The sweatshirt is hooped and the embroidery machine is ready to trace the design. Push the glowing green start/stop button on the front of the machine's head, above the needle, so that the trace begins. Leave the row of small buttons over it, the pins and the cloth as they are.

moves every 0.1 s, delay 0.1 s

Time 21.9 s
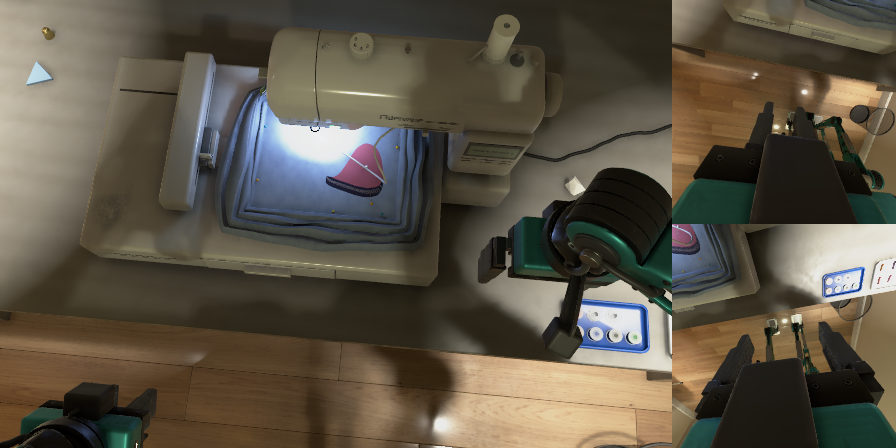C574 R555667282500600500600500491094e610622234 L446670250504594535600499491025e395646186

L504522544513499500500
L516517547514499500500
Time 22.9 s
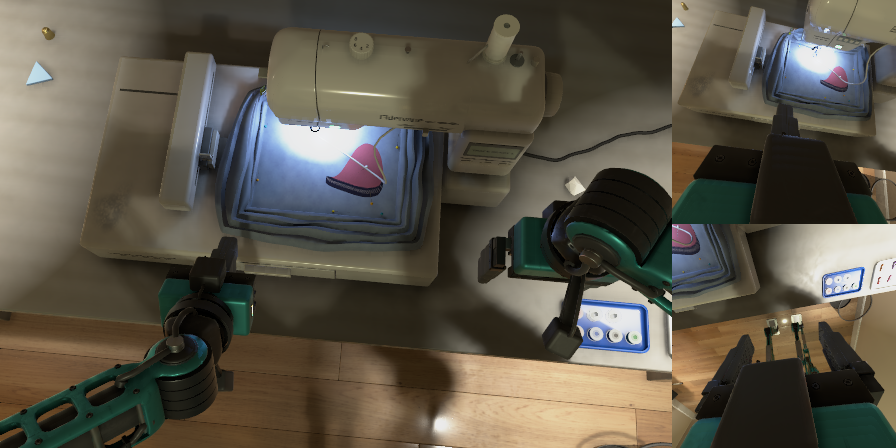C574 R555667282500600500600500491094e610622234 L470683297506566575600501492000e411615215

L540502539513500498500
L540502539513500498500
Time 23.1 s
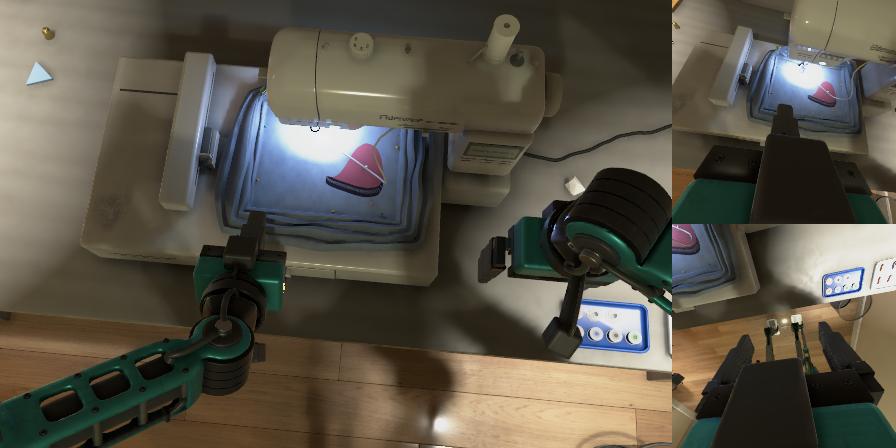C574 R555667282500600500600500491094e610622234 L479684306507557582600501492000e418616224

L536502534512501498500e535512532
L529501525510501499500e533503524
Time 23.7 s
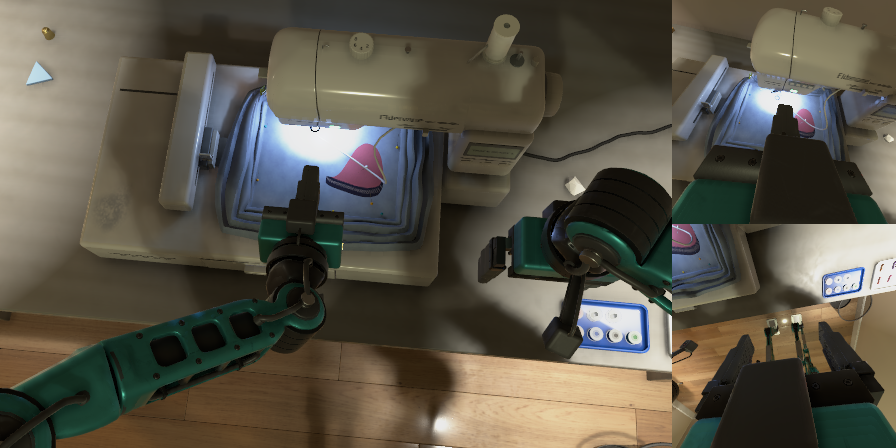C574 R555667282500600500600500491094e610622234 L493684320508542590600500492000e436619240

hold
hold
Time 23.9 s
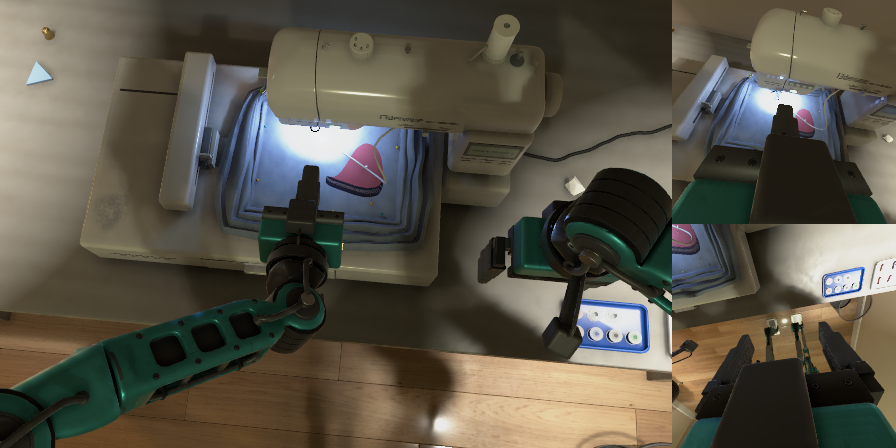C574 R555667282500600500600500491094e610622234 L493684319508542590600500492000e436619240

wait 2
R500499500e499502500 Le499501498
Re499504499 Le499502497
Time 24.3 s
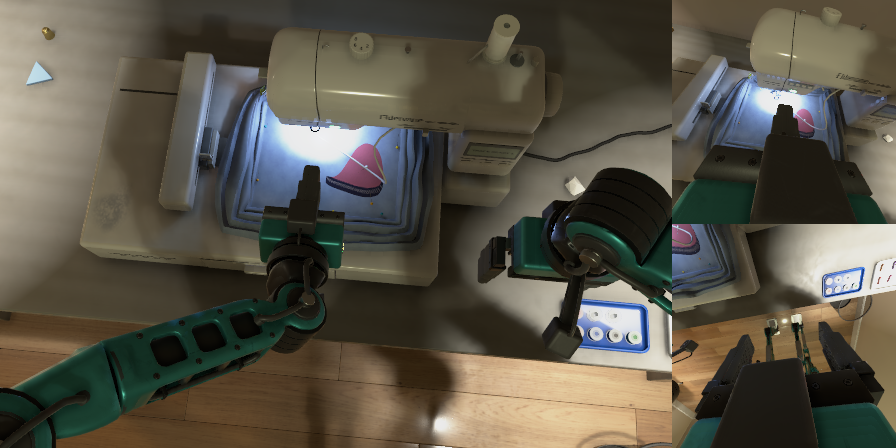C574 R555667282500600500600500491094e610622234 L493684319508542590600500492000e436619240

Re498505499 L499499501e499503497
Re498505499 Le498503496
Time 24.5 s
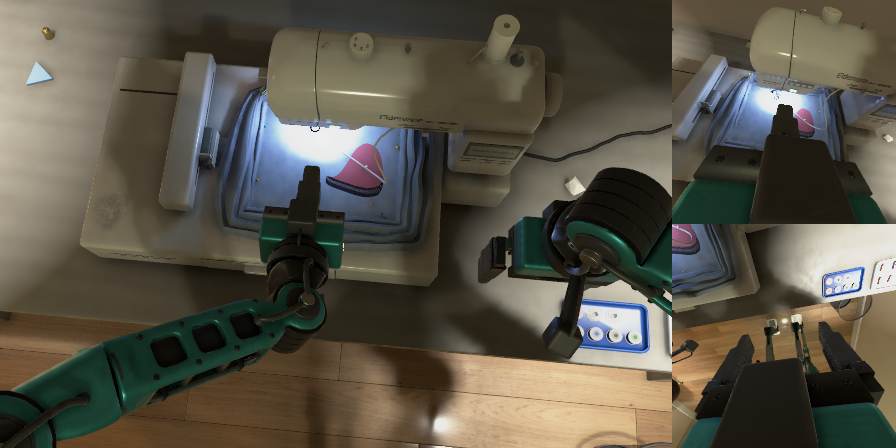C574 R555667282500600500600500491094e609623234 L493684319508542590600500492000e436620239

Re497507499 L500499500e498504496
Re497508499 Le499505495
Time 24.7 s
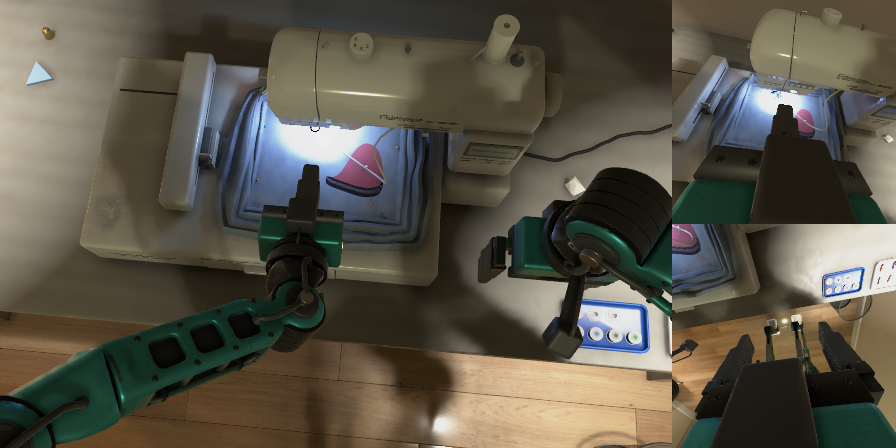C574 R555666282500600500600500491094e609624234 L493684320508542590600500491000e436621239

Re496509499 Le499506494
Re495510499 Le499507494
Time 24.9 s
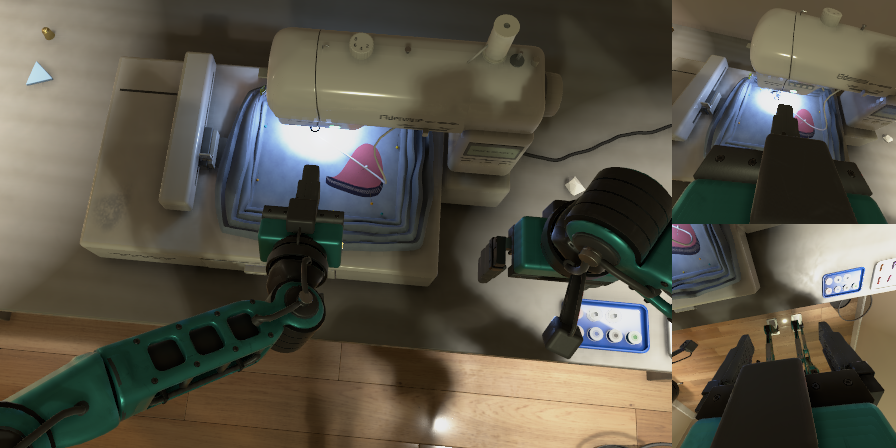C574 R555667282500600500600500491094e608626233 L493684320508542590600500491000e436622238

Re495510498 Le499507493
Re494510498 Le499508493
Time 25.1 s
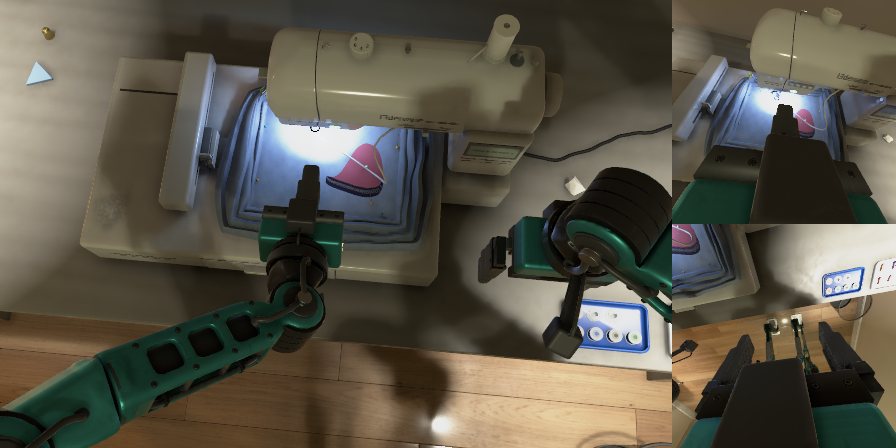C574 R555667282500600500600500491094e607629233 L493684320508542590600500492000e435623236

Re494511498 Le499508493
Re494511498 Le499508493
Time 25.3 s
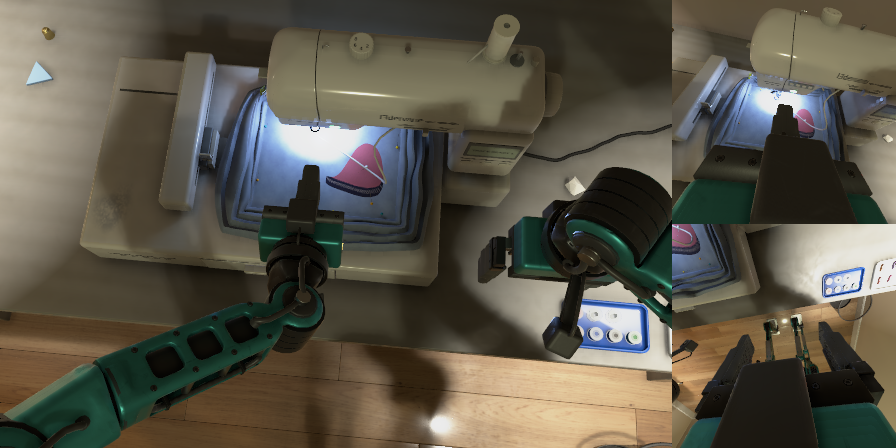C574 R555667282500600500600500491094e606631233 L493684320508542590600500491000e435625235

Re493510498 Le499508493
Re493510498 Le500509493
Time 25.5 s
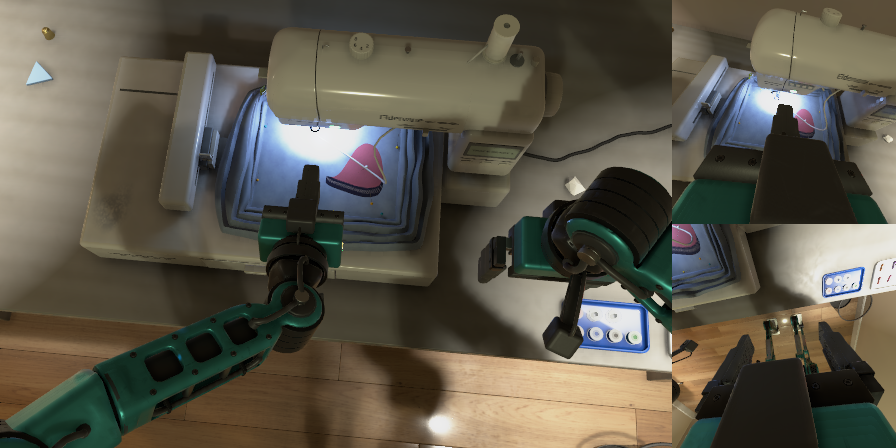C574 R555666282500600500600500491094e605633232 L493684320508542590600500491000e435627233

Re492511498 Le500509493
Re492511498 Le500509492
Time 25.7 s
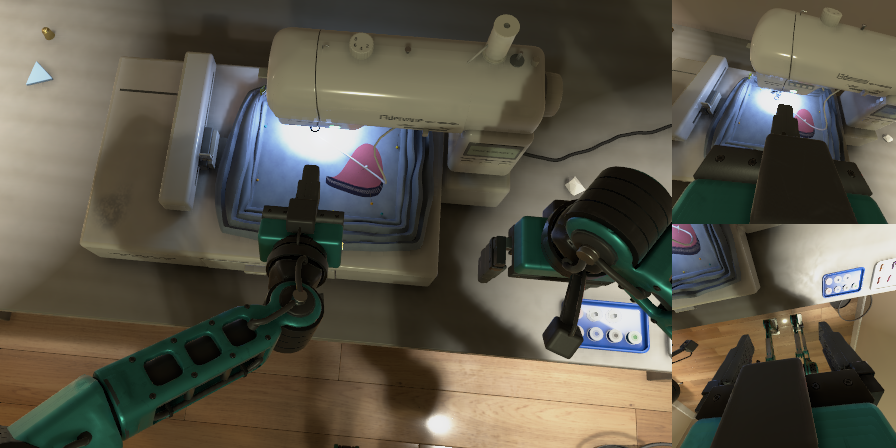C574 R555666282500600500600500491094e603635232 L493684320508542590600500491000e435629231

Re491510498 L500500500e500509492
Re491510497 Le501510493
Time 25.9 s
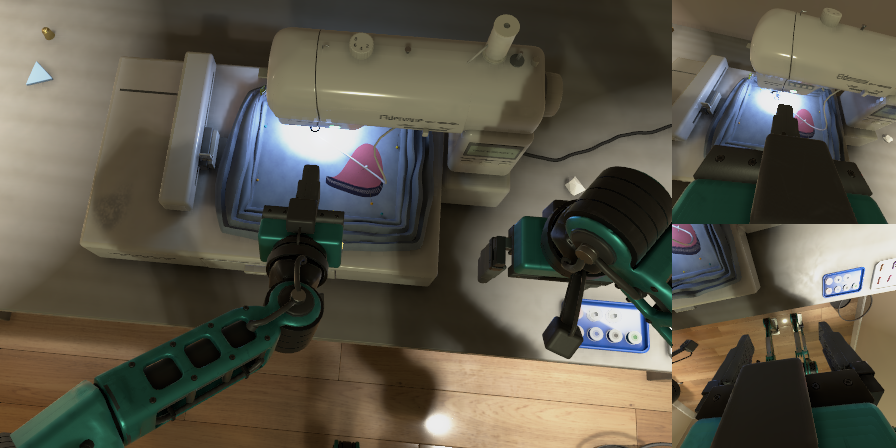C574 R555666282500600500600500491094e601638231 L493684320508542590600500491000e435631230

Re492509498 Le501509494
R500501500e494507498 Le501507495
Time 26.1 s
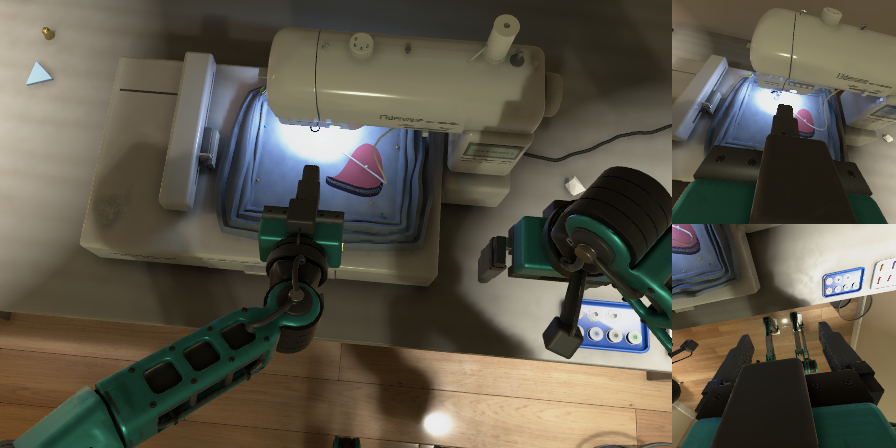C574 R555666282500600500600500491094e599640231 L493684320508542590600500491000e435633228

Re495505499 L500500500e500505496
Re496505499 L500501500e500504498
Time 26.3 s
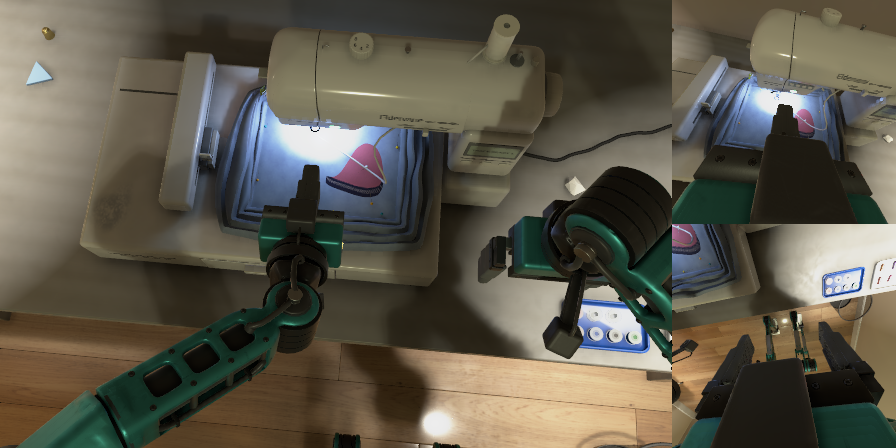C574 R555666282500600500600500491094e598642230 L493684320508542590600500491000e435635227

Le500503498
hold
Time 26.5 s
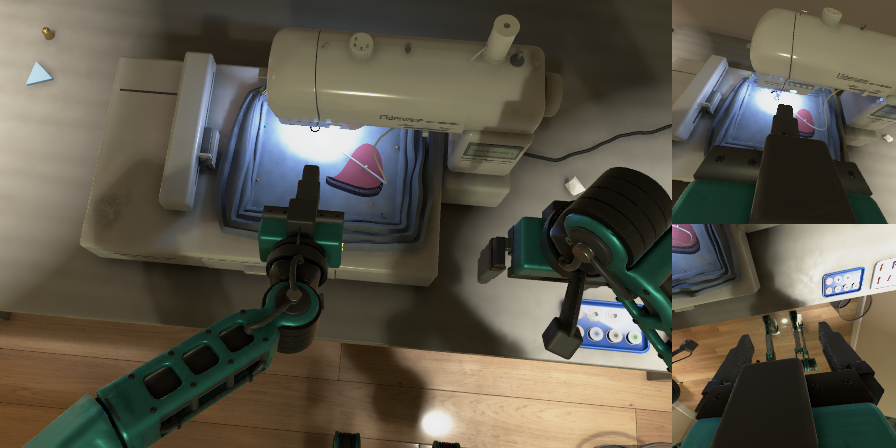C574 R555666282500600500600500491094e597643230 L493684320508542590600500491000e435636226

hold
hold
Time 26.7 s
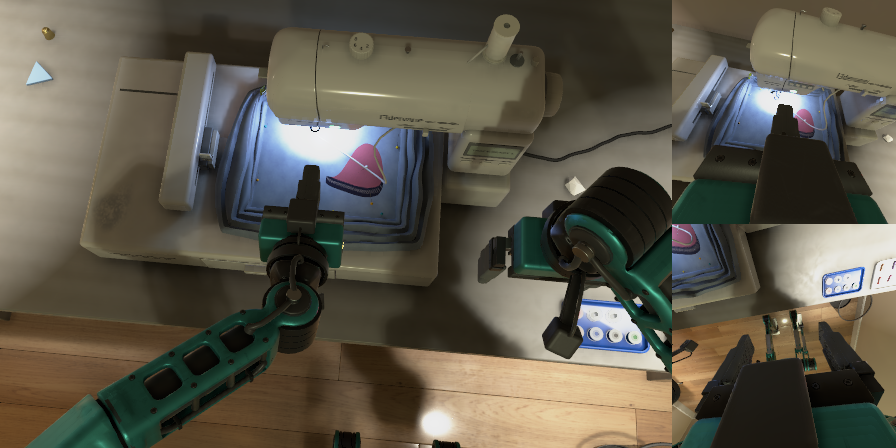C574 R555666282500600500600500491094e596643230 L493684320508542590600500491000e435636226

hold
L505513507500506500500e493517509
L510525515500513500500e490528515
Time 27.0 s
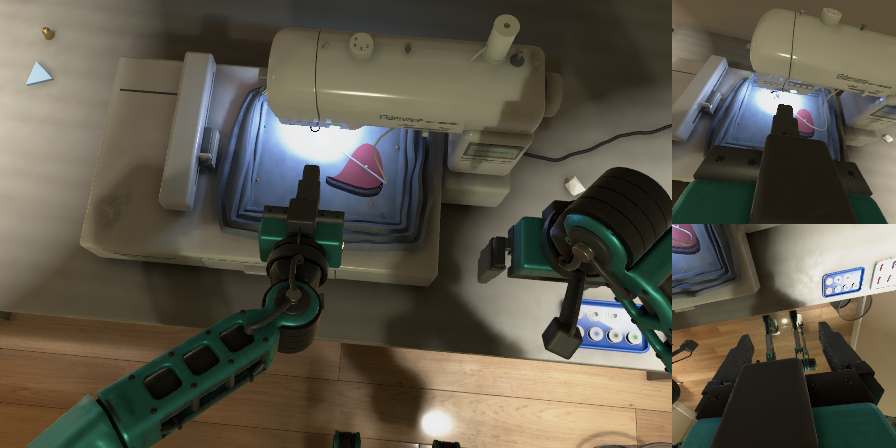C574 R555666282500600500600500491094e596643230 L493684320508542590600500491000e435636226

L511531523500516500500e495527516
L513528526500518500500e502523516
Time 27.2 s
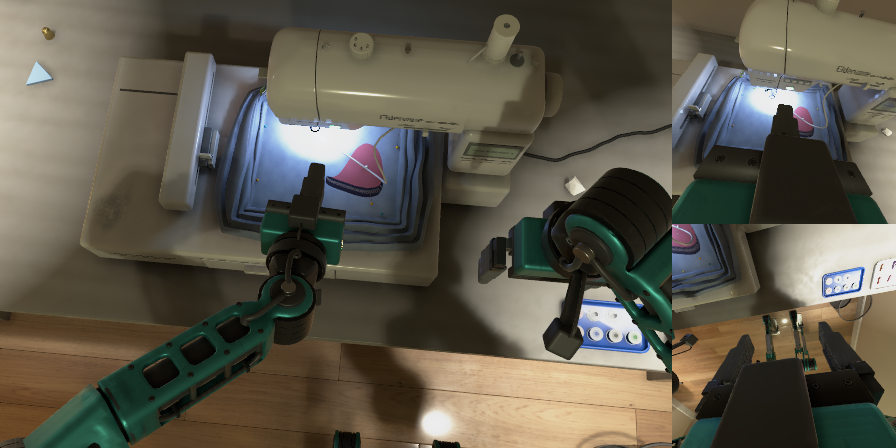C574 R555667282500600500600500491094e596643230 L496689323516542589598500482000e433642229

L511522526500517500500
L508513525500513500500
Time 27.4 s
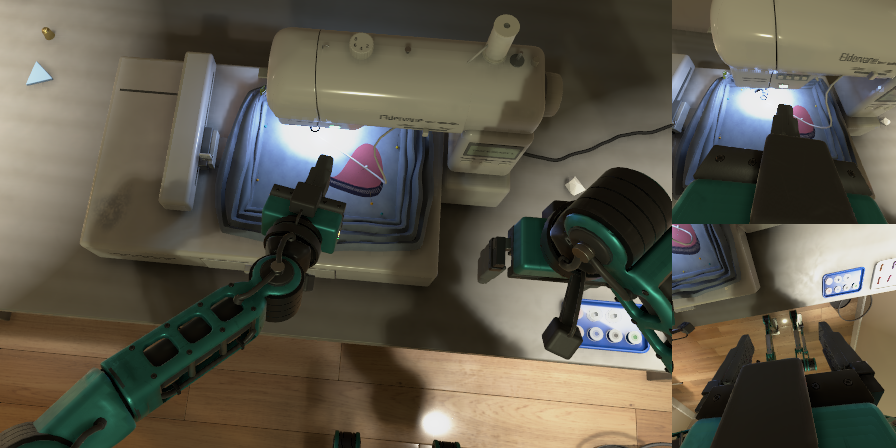C574 R555667282500600500600500491094e596643230 L499696329528542586595500469000e433647233

L505505519500507500500e511506509
L502501514e505508507
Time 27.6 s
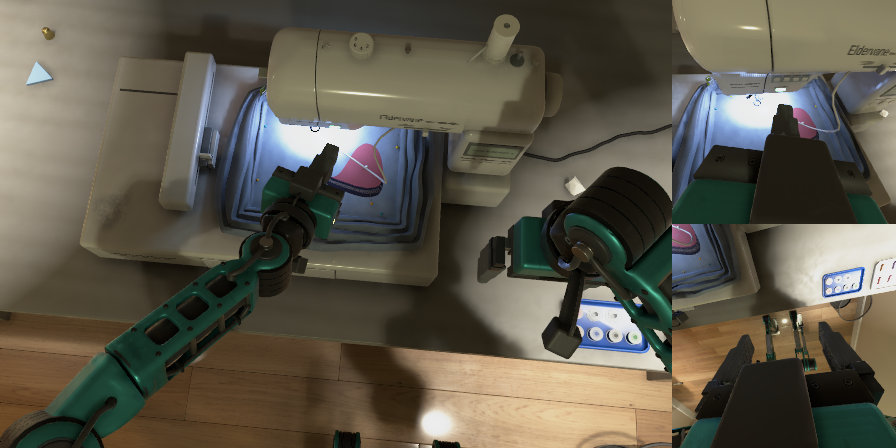C574 R555667282500600500600500491094e596643230 L500699335537542583591500459000e436650236

L500500510e501509505
L501500507e501507504
